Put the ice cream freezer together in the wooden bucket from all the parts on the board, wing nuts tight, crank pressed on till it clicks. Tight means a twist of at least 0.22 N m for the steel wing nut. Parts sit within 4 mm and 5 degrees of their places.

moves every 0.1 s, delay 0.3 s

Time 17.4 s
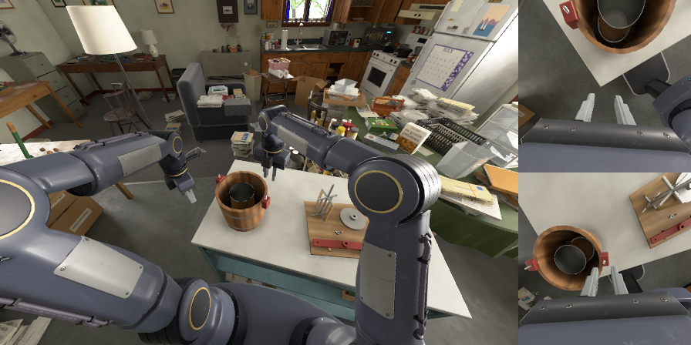C545 R512617361500600500589500454023e549551293 L440627345502600501563500422037e428538272

R553493498500482499500 L553501508502503497500
R554497499500482499505 L553501509501503497500
R554501499500482500500 L553501509501503497500
R553506499500482500504 L553501508502503498500
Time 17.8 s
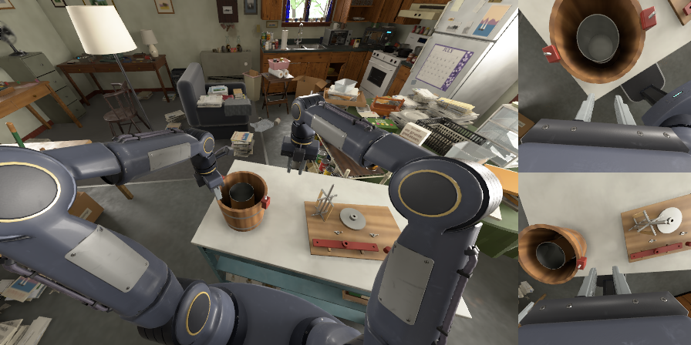C545 R534611361499600500598501480029e562548288 L463628349504600503559500420037e429538280

R552509499500482499500 L552501508502503498500
R550513499500482499504 L551501508502503497500
R549518499500482500500e525508499 L551501509501503497500
R547522499500482500505 L551501508501503498500
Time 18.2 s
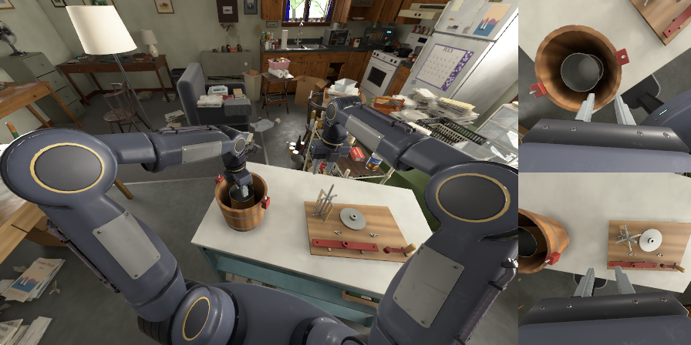C545 R557612361499600500600501508038e573548284 L486628353508600504556500417037e435540292

R546526499500481500500 L552501508502504498500
R542529499500482499504 L551501508502503497500
R540532499501482499500 L551501509502503497500
R537535499501482500504 L551502509502503497500
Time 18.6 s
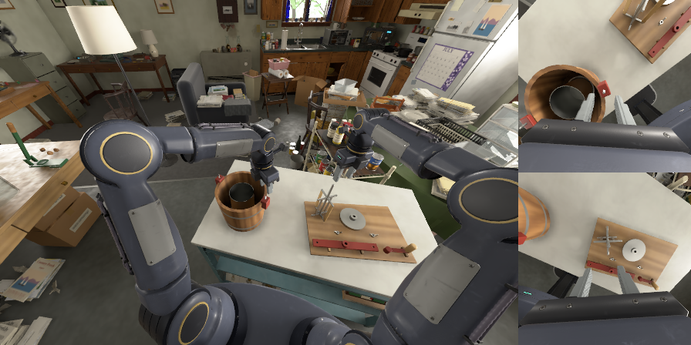C545 R581623361499600500592501538047e585552283 L512629357511599506551499414037e449544306

R535538499500482500500 L551501508502503497500
R532541499500482499500 L552501508502503497500
R528542500501482499500 L551501509502503498500
R524545499501482500500 L551501509501503498500
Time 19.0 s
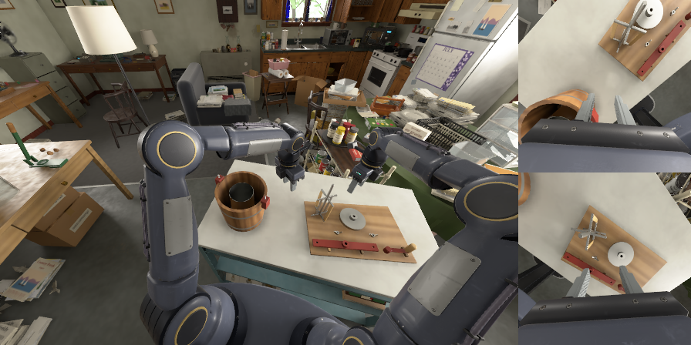C545 R596637361499600500581501559055e592556285 L532630361515599507548499412037e459548313

R521547499500483500500 L551501508501503497500
R517545499500484499500 L550501508502503497500
R513542500501484499500 L549500508502503497500
R510535499501486500500 L542500507502503498500
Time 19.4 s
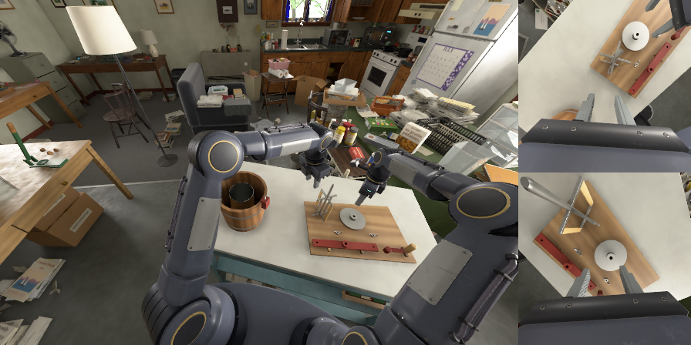C545 R608656361499600500561500579055e599565288 L555631365518598508544499410037e476557319

R507527499500489500500 L531500505502502498500
R503516499500493499500 L517499503
R500506499 L505499501
hold
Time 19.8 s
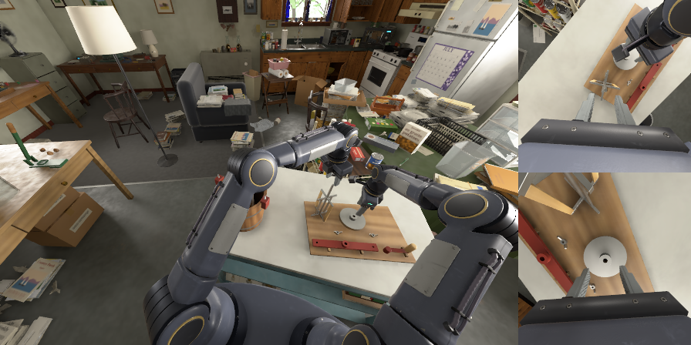C545 R614674361499600500542500591055e604575292 L575632369521597509539500408037e494569321

hold
hold
hold
R498498500
R497498500 L498498499
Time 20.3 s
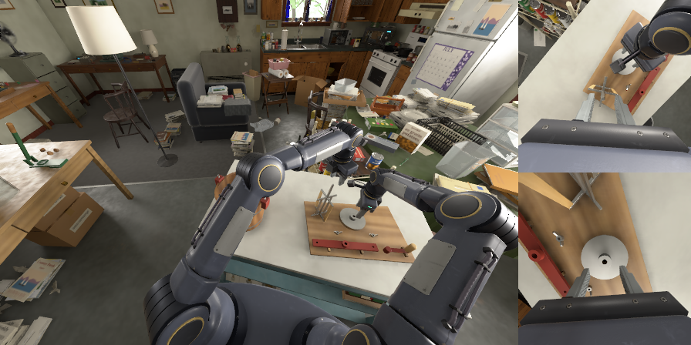C545 R615677361500600500538500592055e605578294 L578632370522597510539500408037e499573321

hold
hold
L498499499
hold
R499500499 L498501499
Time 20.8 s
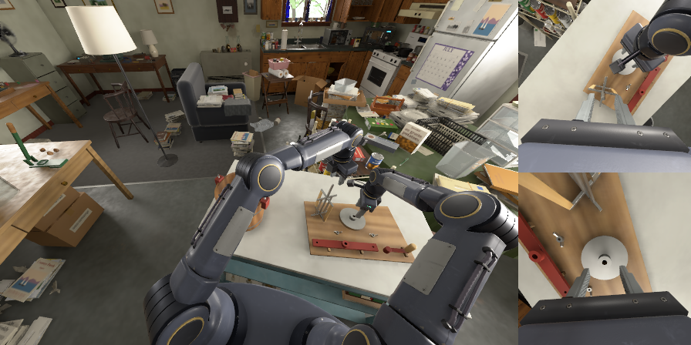C545 R614677361500600500538500592055e605578294 L578631370522597510539500408037e499573321

R499507499 L498512500
R499515499 L498524501
R499519500 L499532501
R499519499 L499534500
R499517499 L499534498
R498516499 L498533498
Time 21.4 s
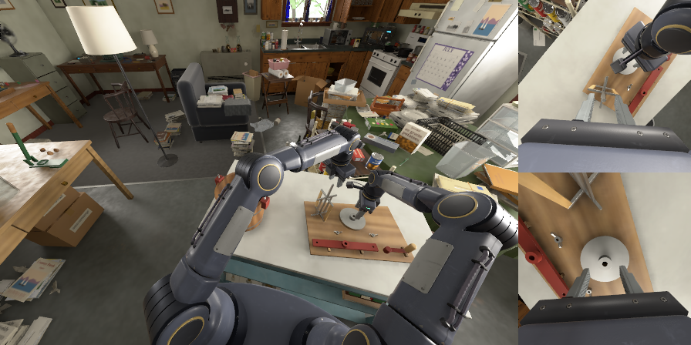C545 R614681361500600500538500592055e606580295 L578637370522597510539500408037e499574322

R499512500 L498524499
R499509500 L499516499
L499507499
hold
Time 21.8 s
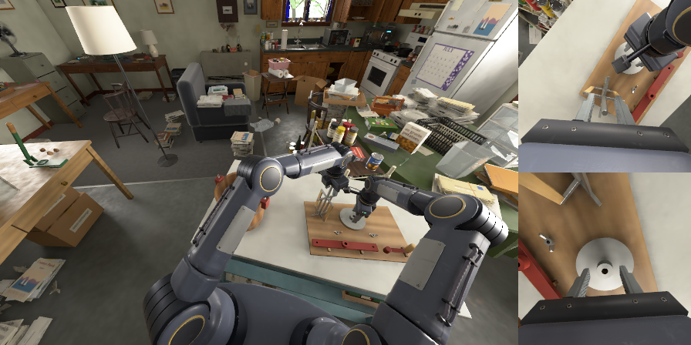C545 R614690361500600500538500592055e606585298 L578654370522597510539500408037e499579325

hold
R499499499500500500460 L499498499500501500463
R499499499500500500460
R499499499500500500460
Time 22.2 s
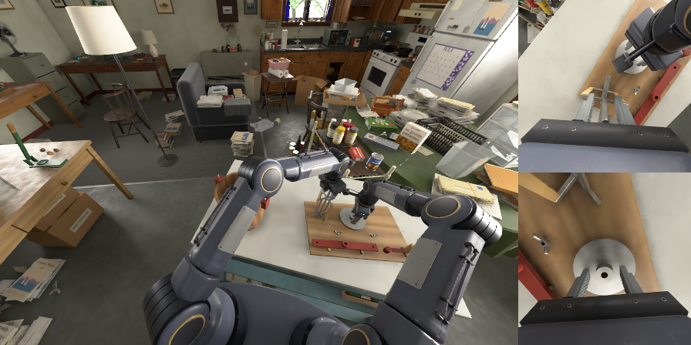C545 R614692361500600500538500592055e606586298 L578657370522597510539500408037e499579325

hold
R499499499500500500460
R499499499500500500470
hold
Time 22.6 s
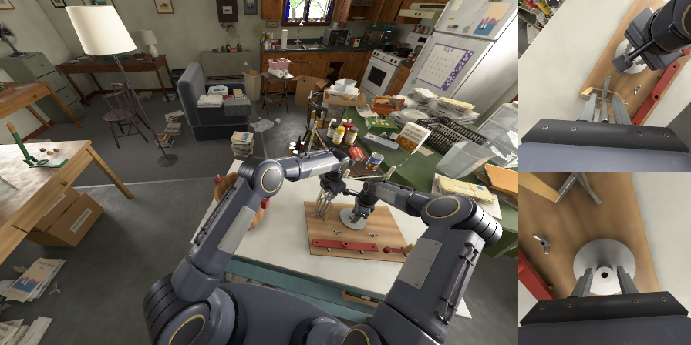C545 R614692361500600500538500592038e606586298 L578657370522597509539500408021e499580325

hold
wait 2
R498490499500501500500 L498486500500499500500
R497480499500502500500 L496471500500498500500
R492471500500504500500 L490456499501495499500
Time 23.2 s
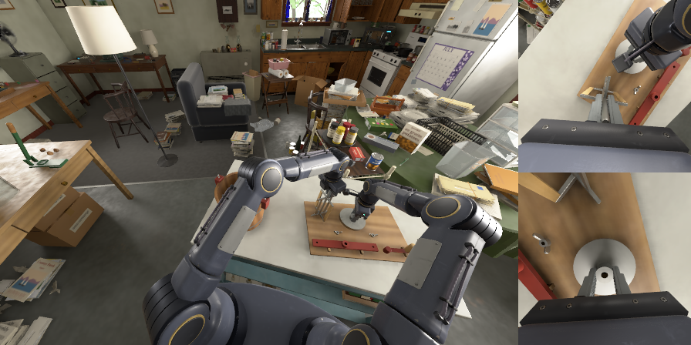C545 R614692361500600500538500592029e606586298 L578657370522597509539500408010e499580325

R486469499500507500500 L483450498501492500500
R481468499500509500500 L476449500500491500500
R479469499500510500500 L470453500500491500500e475475495
R474470499500511500500 L464455501500490500500e471474494
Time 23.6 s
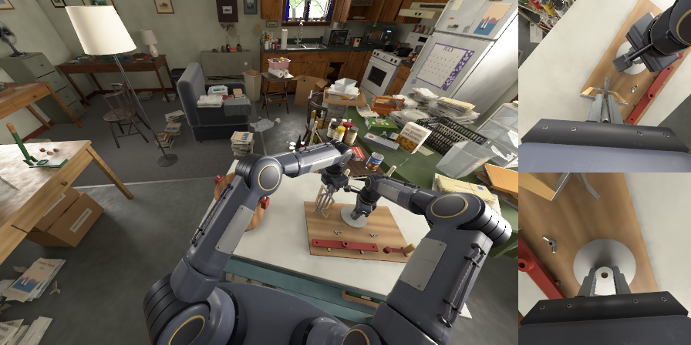C545 R612683361500600500543500590029e604579295 L575644370522597511544500410010e495571322

R471473499500510500500 L462459500500490500500
R470475499500510500500 L461462500500491499500
R468476499500510500500 L458463500500491500500
R467477499500510500500e487487498 L455465501500490500500
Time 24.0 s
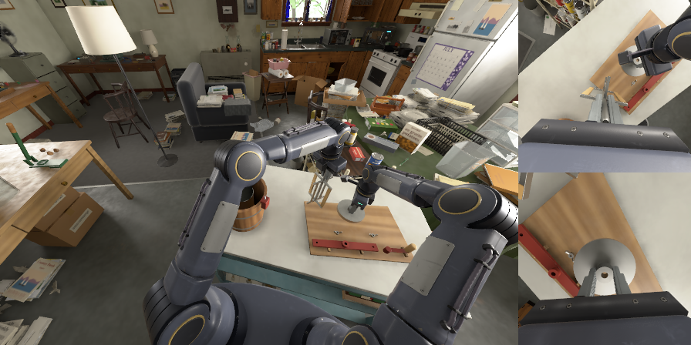C545 R604672361500600500555500584029e600571294 L564626371520597513555500416010e486562319

R467477499500511500500e487489498 L453468500500490500500
R466479499500511500500 L452472500500491500500
R466479499500510500500 L450474501500491500500
R465480499500510500500 L449477501500490500500
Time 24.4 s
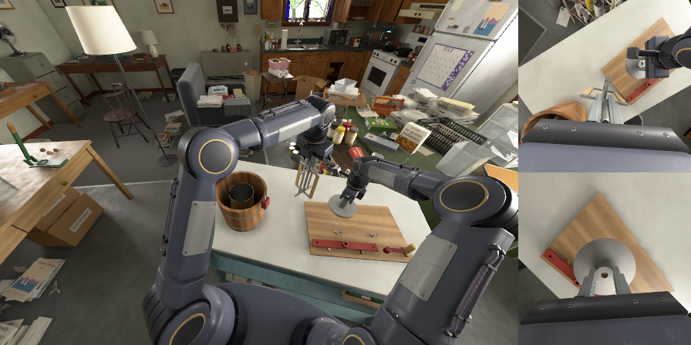C545 R591661361500600500567500574029e594564292 L546610371518597516567500425010e473551313

R465480499500511500500 L447481500500490500500
R465482499500511500500 L446487500500491500500
R464482499500510501500 L444493500500491500500
R465483498500510501500 L445501500500490500500
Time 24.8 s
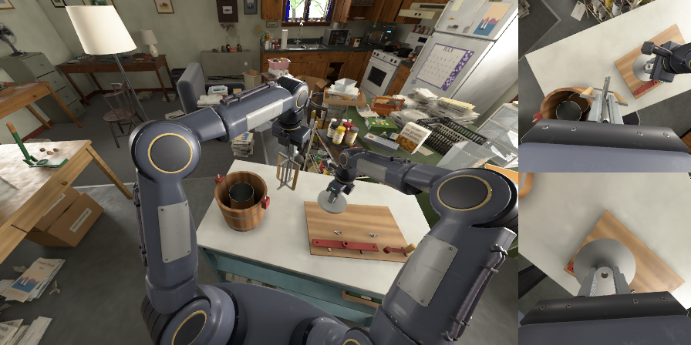C545 R576652361500600500578500562029e587558291 L525599372516597519577500436010e458544306

R466485499500510500500 L447508500500490500500
R467487499500510500500 L450517500500491501500
R471489499500508500500 L456523500500492501500
R477491499500506500500 L467522499500493500500
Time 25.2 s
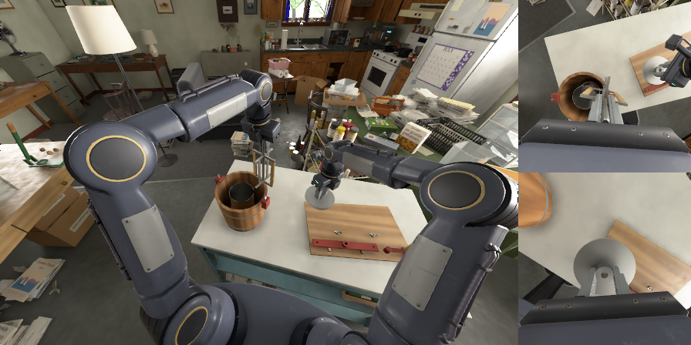C545 R559644360500600500588500547029e577554291 L498597372513597521586500449010e442540295

R483494499500505500500 L479516499500495500500
R491497498 L490508499500497501500
hold
L501498498500500500500
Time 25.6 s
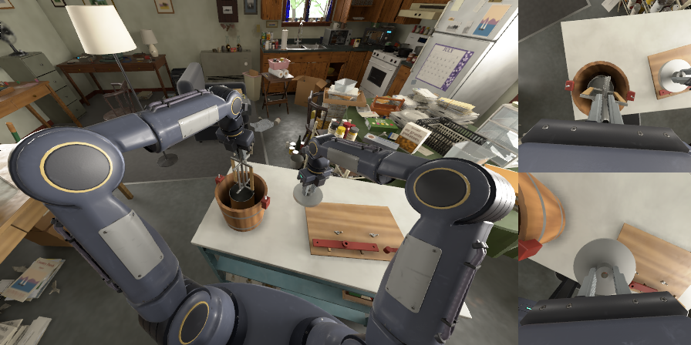C545 R548640360500600500593500537029e573553292 L482605373511597522591500459010e438539291

R501499499
hold
hold
hold
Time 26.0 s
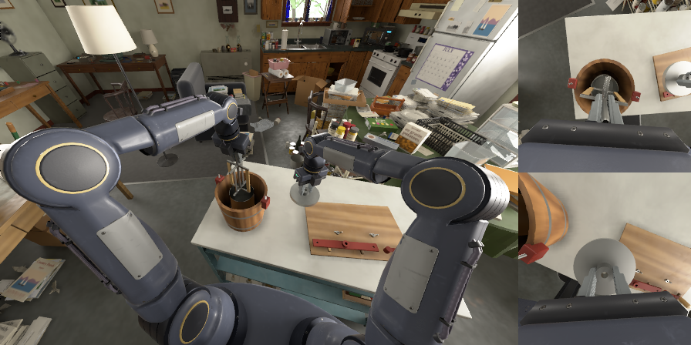C545 R546640360500600500594500535029e572553292 L480608373509597522592500461010e437539291

R501500498 L501499498
hold
L501498499
hold
hold
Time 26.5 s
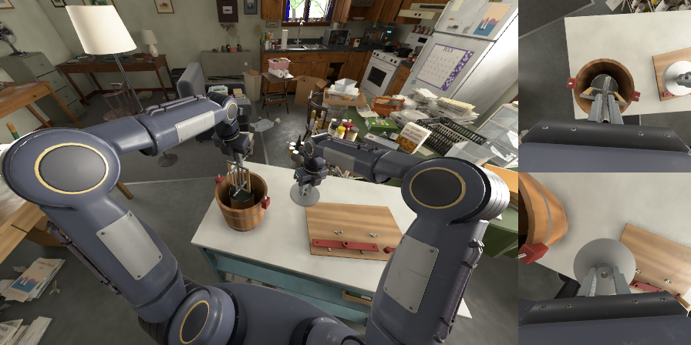C545 R546640360500600500594500535029e572553292 L480608372509597522592500461010e437539291

L502506499
L503515499
R501499499 L502526499
L500533499
L499537498
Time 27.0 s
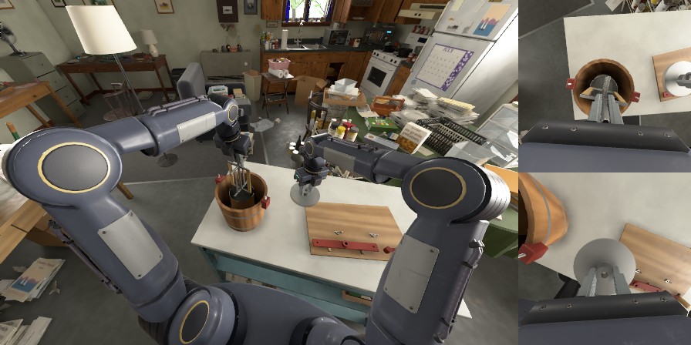C545 R546640360500600500594500535029e572553292 L481611373510597523592500461010e438539292

L500540498
L501541498
L500540499
L500539499
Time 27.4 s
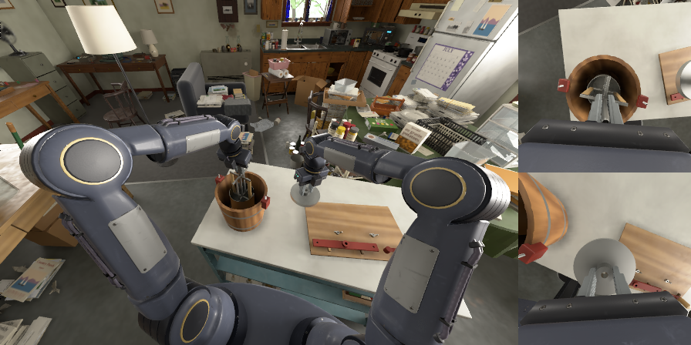C545 R546640360500600500594500535029e572553292 L481626373510597523592500461010e438540295

L500536498
L500527498
L500518498
L500512499
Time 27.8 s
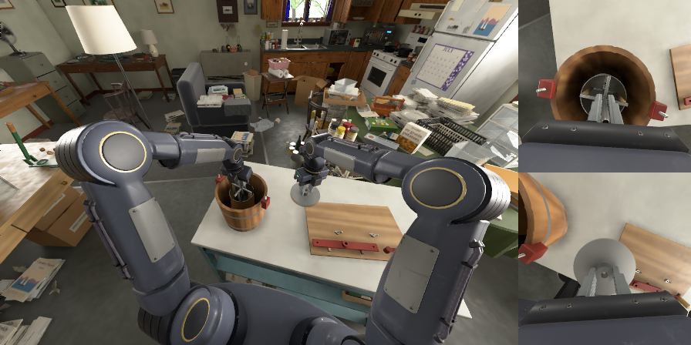C545 R546640360500600500594500535029e572553292 L481646373510597523592500461010e442544304

L500509499
hold
L500500498
hold
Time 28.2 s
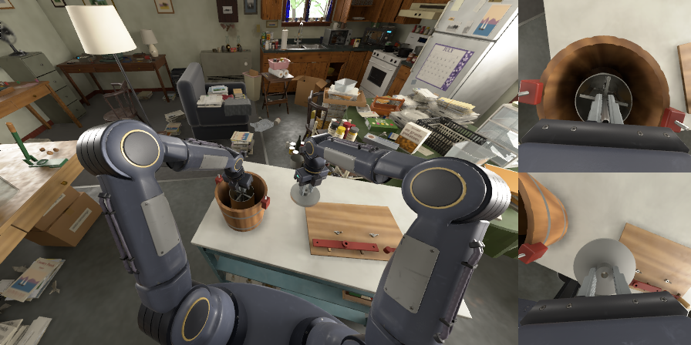C545 R546640360500600500594500535029e572553292 L481653373510597523592500461010e443546307

hold
L500500499500500501516
hold
hold
hold
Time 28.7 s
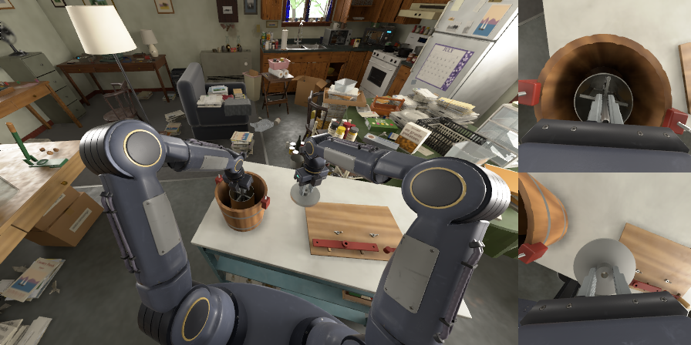C545 R546640360500600500594500535029e572553292 L481654373509597523592500461010e444546308

L500500499
hold
L500493499
L500482499
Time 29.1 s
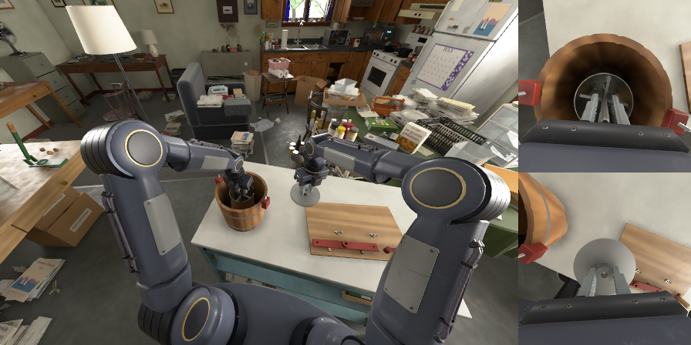C545 R546640360500600500594500535029e572553292 L481654373509597522592501461026e444546308

L500472499
L500467499
R494495500 L500465498
R482490502 L498464497500501500500
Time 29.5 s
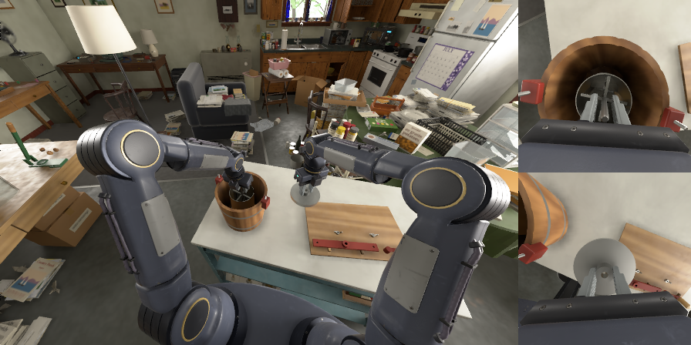C545 R546640360500600500594500535029e572553292 L481650373509597522592501461026e443545306

R469485504 L489466492498504501500
R458482506 L476467485496508502500
R453481507 L466474479496510503500
R451482507 L460483475495511503500
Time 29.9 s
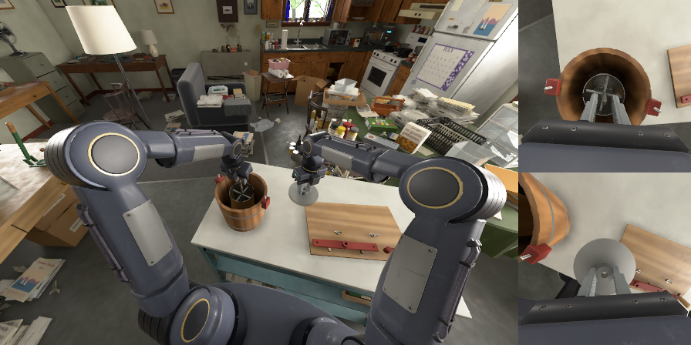C545 R541638361500600500594500535029e568553293 L479634372509597522591501460026e438541296

R451485507 L458491473495511504504
R450487507 L457496473495511504500
R450488507 L457500473495511504506
R449490507 L456502473495511504500
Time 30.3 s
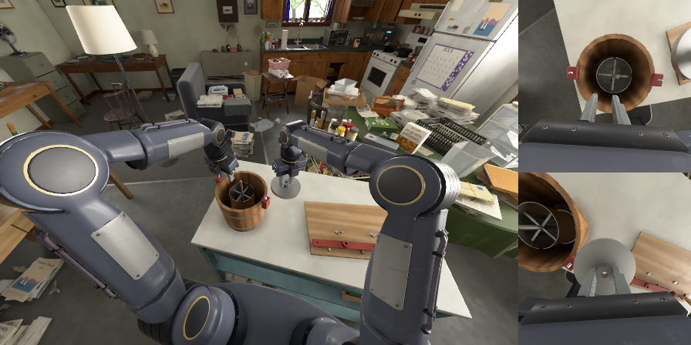C545 R523631364500600500594500535029e559554297 L467624364508599515585501448026e433539287

R450493507 L457504473495510504500
R452496507501500501500 L459505474495510503500
R457499506 L464505477496509503500
R469502504 L475503483497506503500
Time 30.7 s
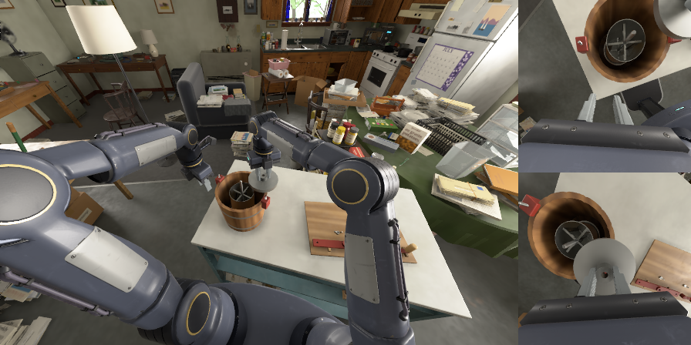C545 R498626368501600500594500535029e539563304 L445624352504600506574501433032e428538274

R483502502 L486501489498504502500
R495500500 L495499495
hold
hold
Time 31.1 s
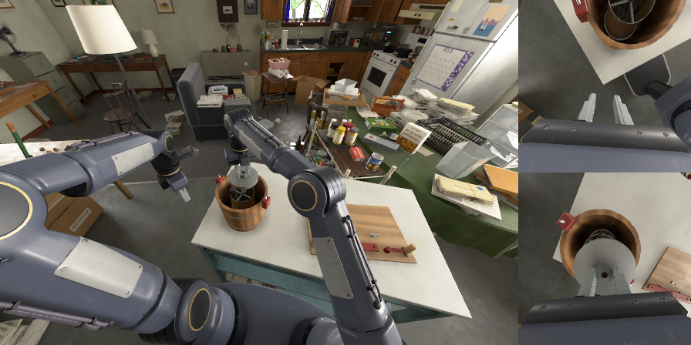C545 R482626371500600500594500535029e528572307 L432626344501600501566500425032e428538270

hold
R500508498
R499517498500500499500
R500524498
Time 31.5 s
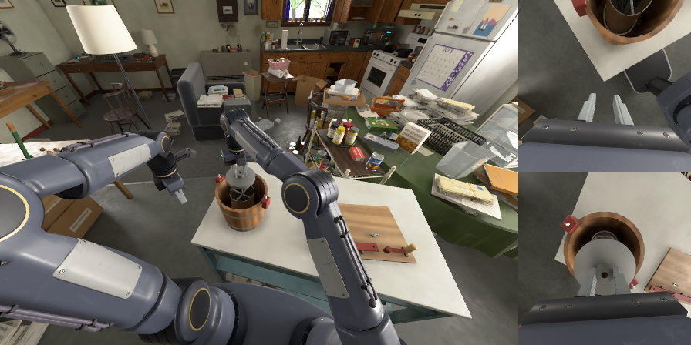C545 R480626371500600500594500535029e526573307 L430626343500600500565500424032e428538269

R500529498
R501531498
R501531498
R501524499
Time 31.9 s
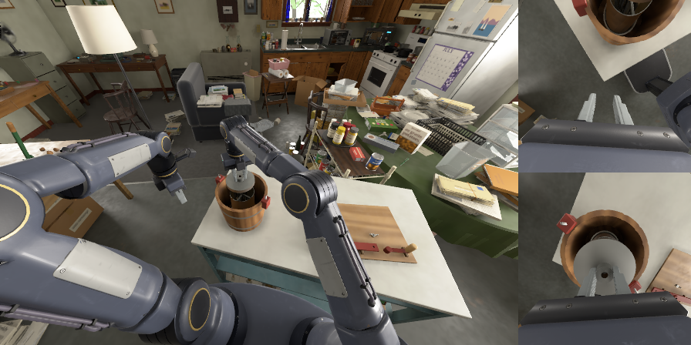C545 R480633371501600500594499535029e526574308 L430626343500600500565500424032e428538269

R501519499
R501513499
R501509498
R500504498
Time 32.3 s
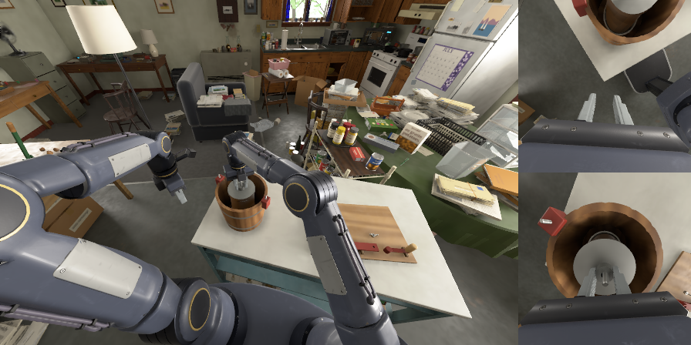C545 R480647371501600500594499535029e527576309 L430626343500600500565500424032e428538269

hold
hold
R501501499500500500517
hold
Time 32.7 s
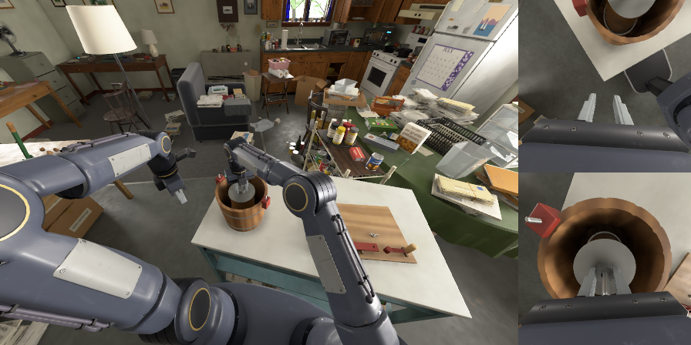C545 R480651371500600500594500535029e527577310 L430626343500600500565500424032e428538270

hold
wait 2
R501498498
R501492498
R500480499
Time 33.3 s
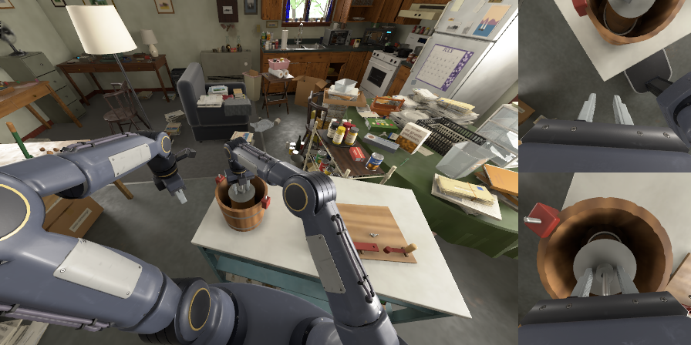C545 R480652371500600500594500535046e527578310 L430626343500600500565500424032e428538270

R500470499
R501466498
R505462497500501500500
R510458495500502500500
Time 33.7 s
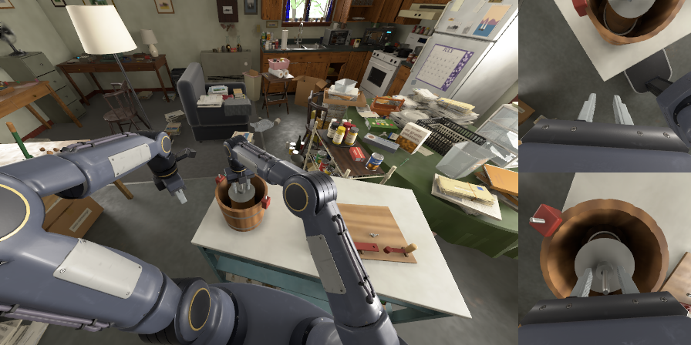C545 R480648371500600500594500535046e527576309 L430626343500600500565500424032e428538269

R517456493500503500500
R524458489500504500500
R533464486500505500500e529472488
R541474483500504500500
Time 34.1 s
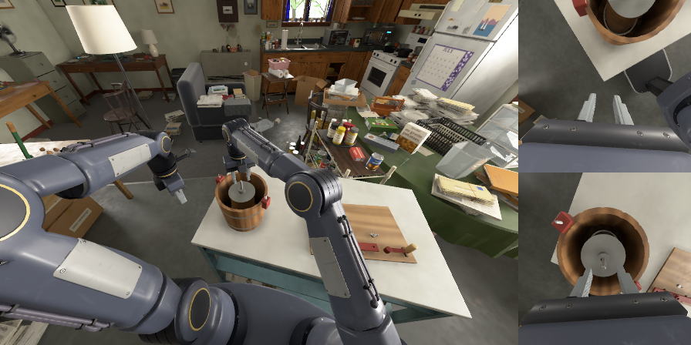C545 R482631370500600500594500533046e528571306 L430626343500600500565500424032e428538269

R546486482500504500500
R548497481500505500500
R549506480499504500500
R547513481499504500500
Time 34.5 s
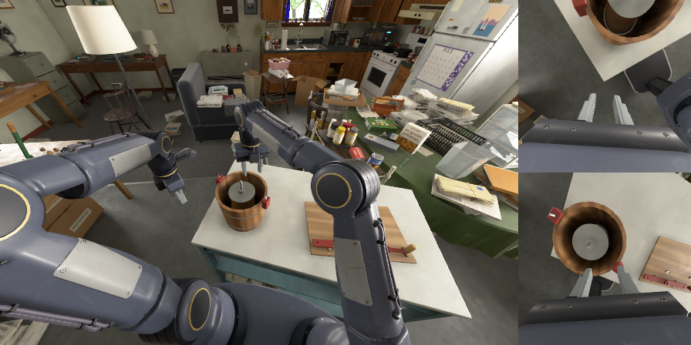C545 R495616365500600501596500528046e541559300 L430626343500600500565500424032e428538270

R546519482500504500503
R544521482500504500500
R544524482500505500500
R541525483500504500500
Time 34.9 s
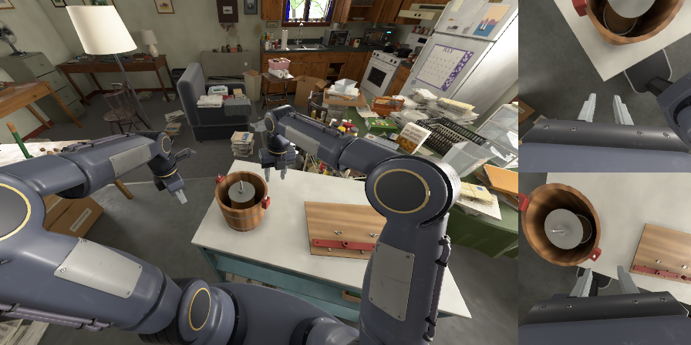C545 R516619357500600500598500521046e557549291 L430626343500600500565500424032e428538270

R542528483500504500500
R542529483500504500500
R540529484500504500500
R541530484500505499500
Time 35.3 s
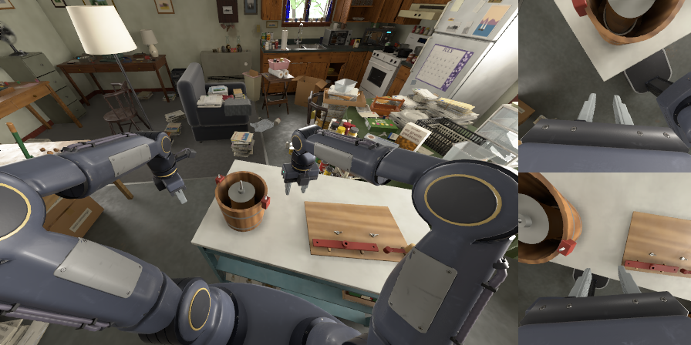C545 R535629350500600501599500515049e568545283 L430626343500600500565500424032e428538270

R540531484500505500500
R539531484500504500500
R537531485500504500500
R537532485500504500500
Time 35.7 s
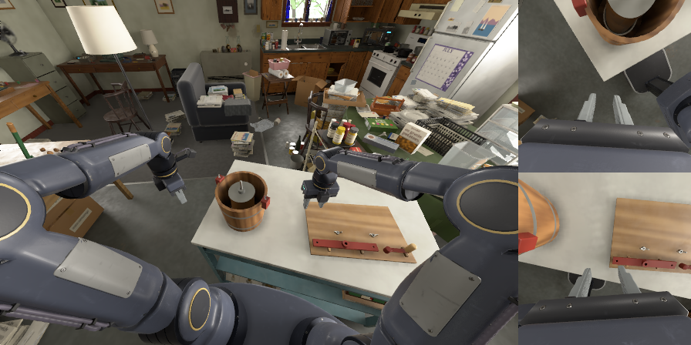C545 R553643343500600500600500508049e576545279 L430626343500600500565500424032e428538270

R537532484500504500500
R538533484500504500500
R538531485500504499500
R537530485500504499500
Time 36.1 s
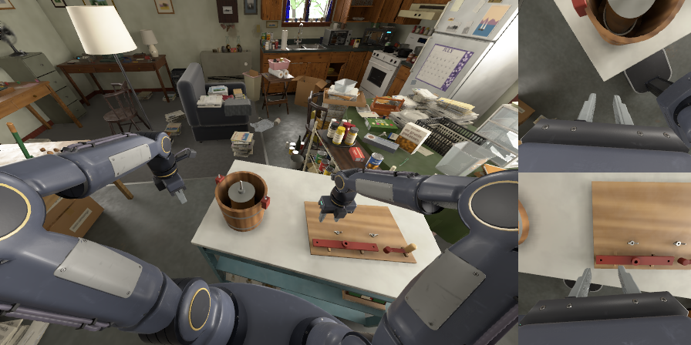C545 R569657337500600500600500502049e582547279 L430626343500600500565500424032e428538270

R533526486500504500500
R524517490500503500500
R515509493
hold
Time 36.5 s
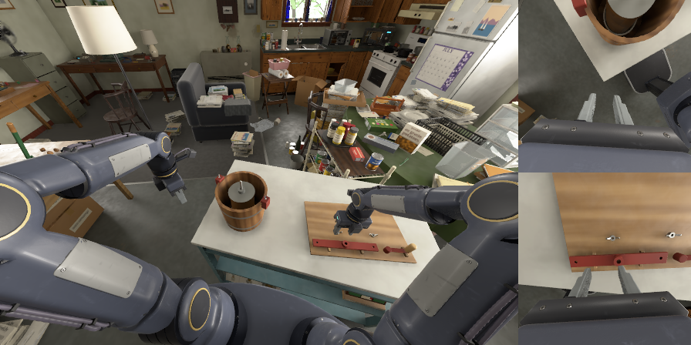C545 R586672331500600500600500495049e589552281 L430626343500600500565500424032e427538270

R501499499
hold
hold
hold
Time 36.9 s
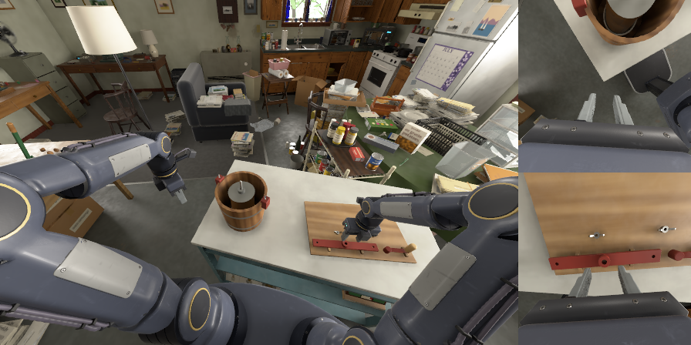C545 R593677328500600500600500493049e592554282 L430626343500600500565500424032e427538270

R499510499
R499521500
R499526500
R500524499
R500518499
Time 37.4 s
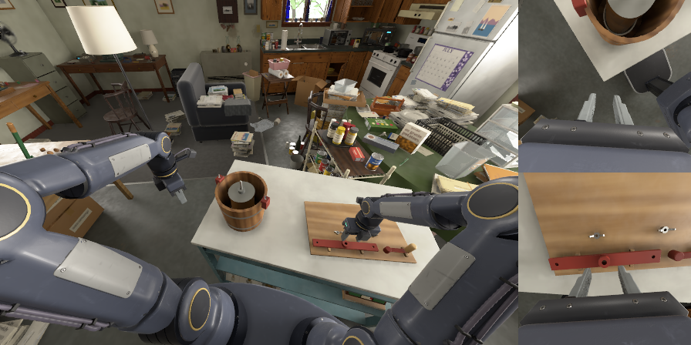C545 R593678328500600500600500493049e592555283 L430626343500600500565500424032e427538270

R500513499
hold
R500501499
hold
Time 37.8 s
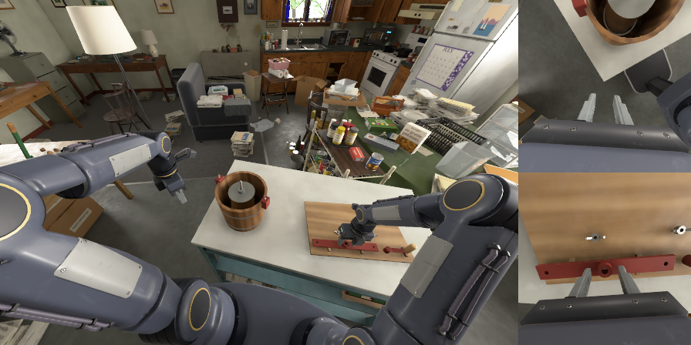C545 R593689328500600500600500493049e593562291 L430626343500600500565500424032e427538270

R500500499500500500460
R500499499500500500460
R500499499501500500460
hold
R500500499500500500467
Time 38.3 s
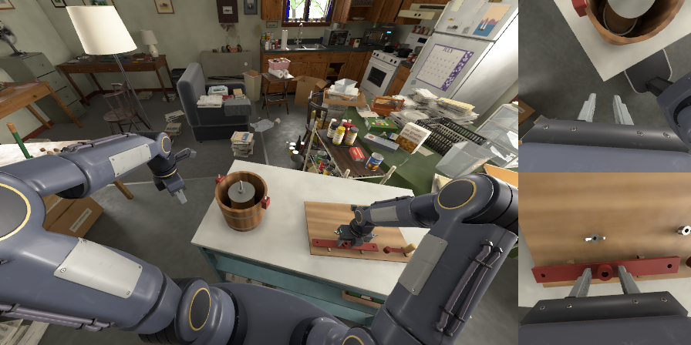C545 R593690328500600500600500493048e593562291 L430626343500600500565500424032e427538270

hold
hold
hold
hold
hold
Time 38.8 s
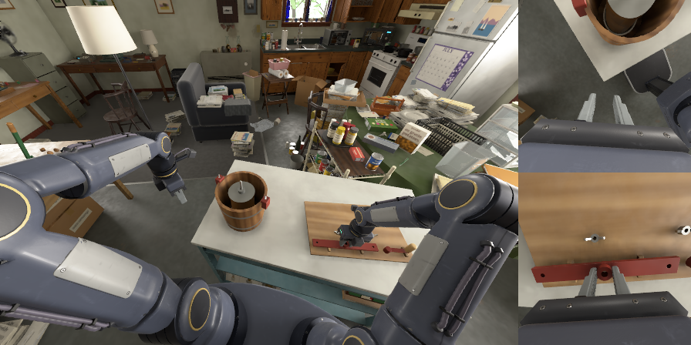C545 R593690328500600500600500493028e593562291 L430626343500600500565500424032e427538270

hold
R499486500500501500500
R498471500
R495456502500502500500 L499499498
R491448503500504500500
R485446505501505500500
R478448508501505500500e488480475
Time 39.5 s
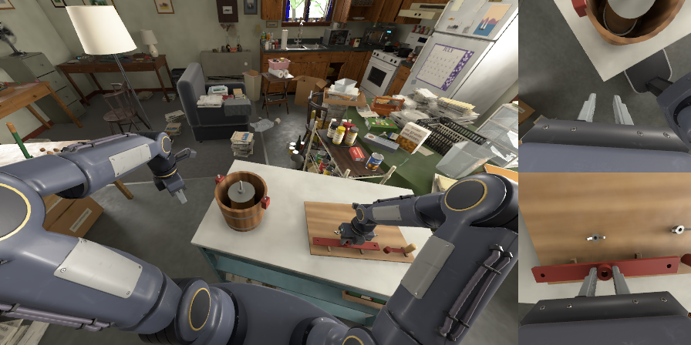C545 R593685328500600500600500492028e592559287 L430626343500600500565500424032e427538270

R472453510500504500500
R468456512500504500500
R463460514500504500500
R460463514500504500500
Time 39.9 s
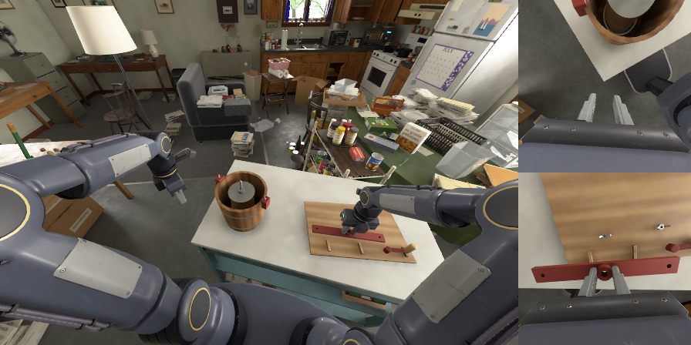C545 R585661331500600500599500484028e586547274 L430626343500600500565500424032e427538270

R458467515501505500500
R456470516501505501500
R455474516500504501500
R455477517500504500500
